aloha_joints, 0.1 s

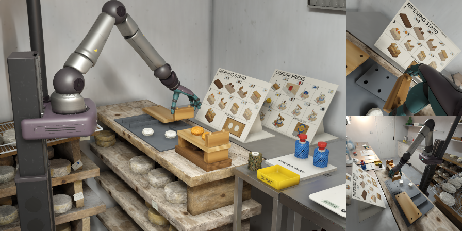R joints -43 47 -12 94 -37 3 53, 564 330 136, 4 1 -100, 93 36 4, 96, tips 18 -13 122, 21 99 124, 4 98 124, -12 114 117, -28 111 97. Torso joints 837. Base. Camera 156 -1744 768, 16 94 -30, 99 -17 0
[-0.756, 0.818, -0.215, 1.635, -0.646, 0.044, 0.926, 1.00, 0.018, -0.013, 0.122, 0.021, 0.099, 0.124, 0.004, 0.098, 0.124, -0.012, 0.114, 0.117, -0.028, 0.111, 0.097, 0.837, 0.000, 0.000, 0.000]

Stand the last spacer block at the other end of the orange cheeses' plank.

[-0.614, 0.714, -0.164, 1.767, -0.693, -0.014, 0.850, 0.85, 0.016, -0.002, 0.125, 0.021, 0.090, 0.125, 0.004, 0.083, 0.124, -0.013, 0.114, 0.117, -0.028, 0.112, 0.096, 0.837, 0.000, 0.000, 0.000]
